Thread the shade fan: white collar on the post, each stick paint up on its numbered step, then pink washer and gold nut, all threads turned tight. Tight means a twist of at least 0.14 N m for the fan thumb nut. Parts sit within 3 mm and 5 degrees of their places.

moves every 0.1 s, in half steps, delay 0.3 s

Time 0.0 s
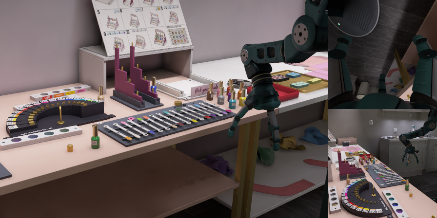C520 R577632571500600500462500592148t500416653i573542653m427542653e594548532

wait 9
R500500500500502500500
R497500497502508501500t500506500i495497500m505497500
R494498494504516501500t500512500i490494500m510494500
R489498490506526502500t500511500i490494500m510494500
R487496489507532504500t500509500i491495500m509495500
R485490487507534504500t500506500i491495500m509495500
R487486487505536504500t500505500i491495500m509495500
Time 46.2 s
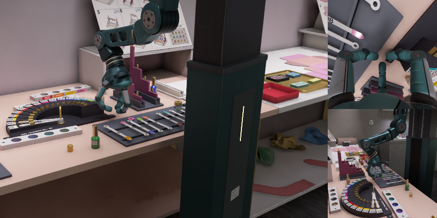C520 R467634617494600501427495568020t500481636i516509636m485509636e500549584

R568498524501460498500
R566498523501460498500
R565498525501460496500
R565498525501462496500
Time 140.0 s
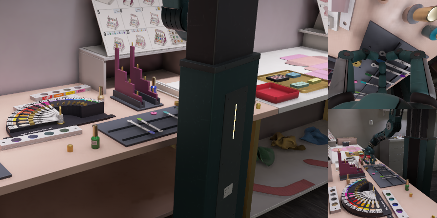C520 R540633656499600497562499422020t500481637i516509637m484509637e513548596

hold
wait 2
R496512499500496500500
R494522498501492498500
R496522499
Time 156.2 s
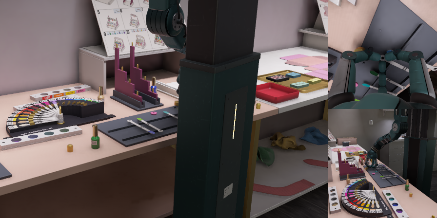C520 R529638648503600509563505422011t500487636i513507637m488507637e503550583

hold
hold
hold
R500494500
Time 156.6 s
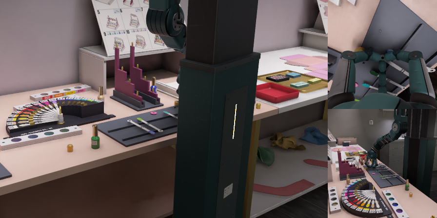C520 R529638648503600509563505422010t500487636i512507636m489506636e503550583

R500488500500498500500
R495480496500494500500
R487476494498490499500
R469478486498480499500
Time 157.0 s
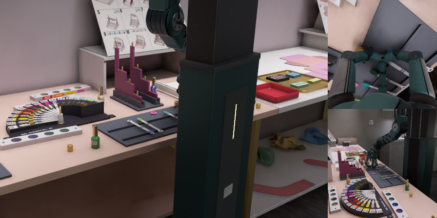C520 R529637648503600509563505422010t500487636i512507637m489506636e503550583

R454484481496468499500
R447488475496462499500
R447488477496460499500
R443490475496460499500
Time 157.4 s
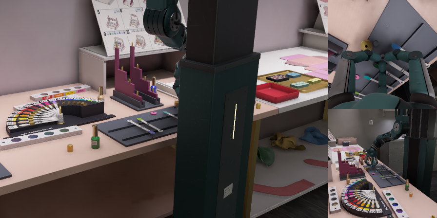C520 R523633645503600508574503432010t500487636i512507637m489506636e500550579

R445490476496462499500
R445490474496462499500
R445488476498460499500
R445490476497460501500
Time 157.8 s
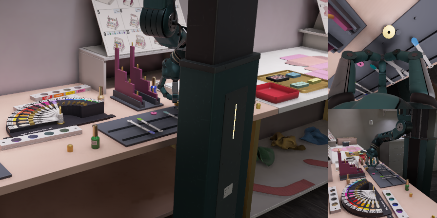C520 R513630641503600506588501453010t500487636i512507637m489506636e498550575

R445490476497462501500
R445490476498462499500
R445490474498460499500
R445488476498460499500
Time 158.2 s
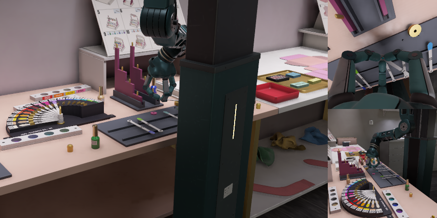C520 R500628635502600505599499483010t500487636i512507637m489506636e498549569

R445490476497460501500
R445490474497462501500
R445490474497462501500
R445490476498460499500
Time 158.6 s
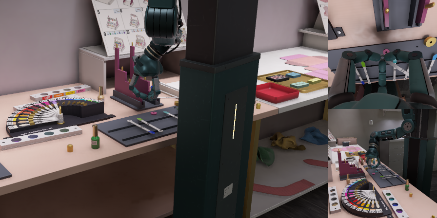C520 R490626630502600504600498508010t500487636i512507637m489506636e500549567

R445490476498460499500
R445490476498462499500
R445490476497462501500
R445490476497460501500
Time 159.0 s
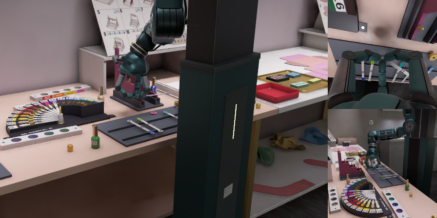C520 R478624625502600503593497536010t500487636i512507637m489506636e504549567

R445490476499460502500
R445490476500462500500
R445490476498462499500
R445490476498460499500
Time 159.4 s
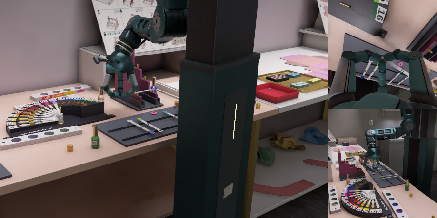C520 R466622620501600503579498561010t500487636i512507637m489506636e507549570

R445492476497460501500
R445494476497462501500
R445494474497462501500
R445494476500460500500
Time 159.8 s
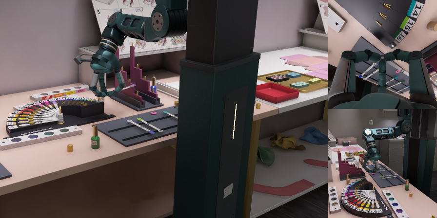C520 R453620614501600503556497583010t500487636i512507637m489506636e505550578

R445496476500460500500
R445496476498460499500
R445494476497462501500
R445496476497462501500
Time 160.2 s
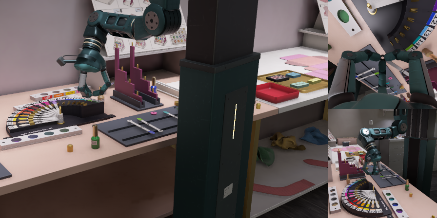C520 R443619610501600503533497594010t500487636i512507637m489506636e501550583

R445498474498462499500
R447504477498462499500
R450510480497464501500
R463512484497472501500
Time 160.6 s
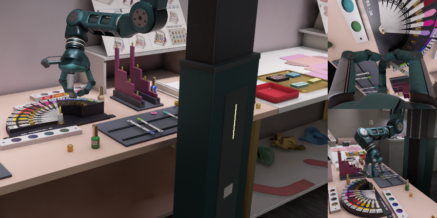C520 R430618604500600502502498600010t500487636i512507637m489506636e488548590

R476508488498482499500
R489504494
hold
hold
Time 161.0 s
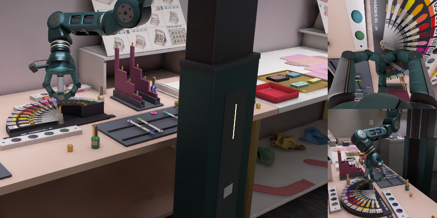C520 R422620600500600500482500598010t500487636i512507637m489506636e478546592

hold
hold
hold
hold
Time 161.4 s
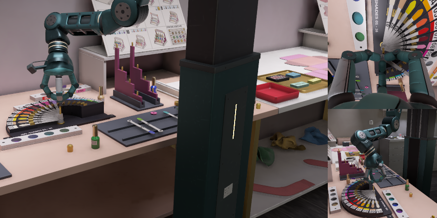C520 R422620600500600500481500598010t500487636i512507637m489506636e477545593

R499516504490486499500
R498528506482476496500m503499498
R496524505486482498500
R499518504
R502516501
R501516498
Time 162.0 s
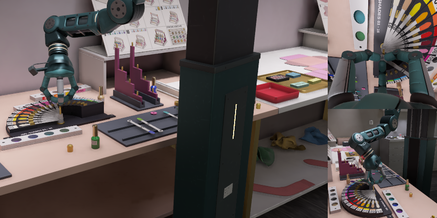C520 R422623600501600494473506596010t500487636i512507637m489506636e472543596

R501524498
R500530500
R500524500
R497512501t500502498i496498497m503499499
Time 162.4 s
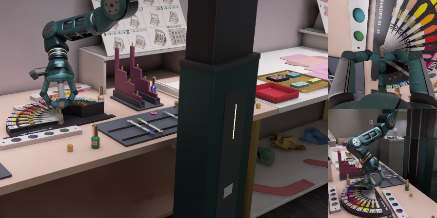C520 R421627600502600492470508595010t500487636i512507637m489506636e468541598

R500504500t500501499i499499499m501500499
R500502500t500499500i501500500m499500500
Rt500498500i501501500m499501500
Rt500497500i502501500m498501500
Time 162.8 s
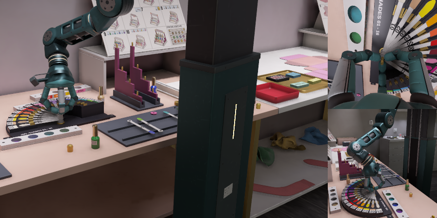C520 R421632601502600492470509595010t500487636i512507636m489506636e465540599

Rt500496500i504502500m496502500
Rm496502500
Ri502501500
hold
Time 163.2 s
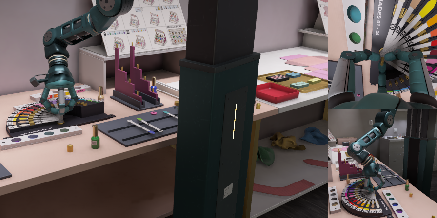C520 R421632601502600492470508595014t500484636i513508636m488507636e465540599

hold
R500480500
R502462501
R515448500502506501500
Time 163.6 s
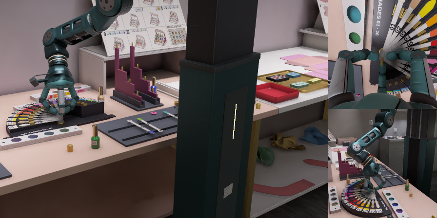C520 R421632601502600492470508595019t500482636i516509636m485509636e465540599

R533448502503512499500
R566468504504522499500
R592494507504530499500
R608516505504536499500
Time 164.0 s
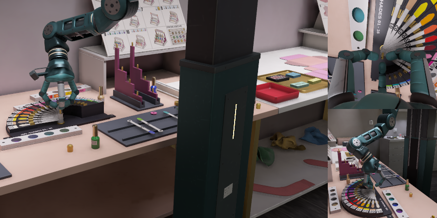C520 R423624601501600493473508596020t500482636i516509636m485509636e475544595

R607524507504536499500
R604528508505536497500
R604528508505536497500
R603530508504536499500
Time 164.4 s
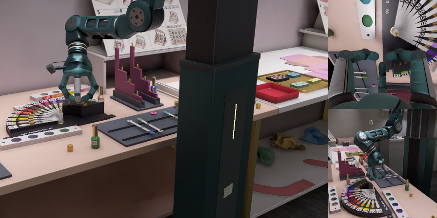C520 R439622602501600495491505599020t500482636i516509636m484509636e491549589

R599528507504536499500
R586524507504530499500
R570520504504524499500
R545514504504516499500
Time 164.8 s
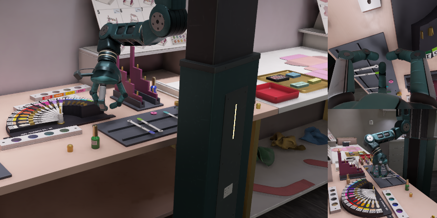C520 R461628604500600497517503599020t500482636i516509636m484509636e507550577

R524508504503508499500
R510504501
hold
R500500500
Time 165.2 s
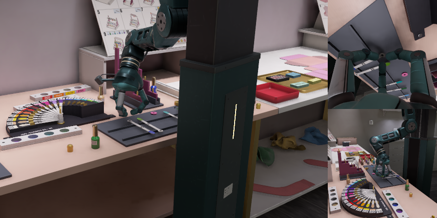C520 R476632605499600500535501594020t500482636i516509636m484509636e510548567

hold
hold
hold
hold
R500512500500502500500
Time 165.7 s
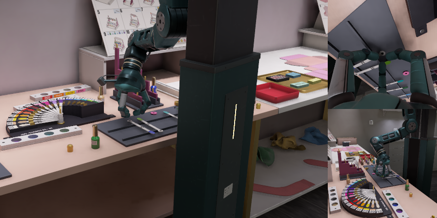C520 R477633605500600500535500594020t500482636i516509636m484509636e509548567

R502522501
R500522500
R500518500
R500512500
R500506500
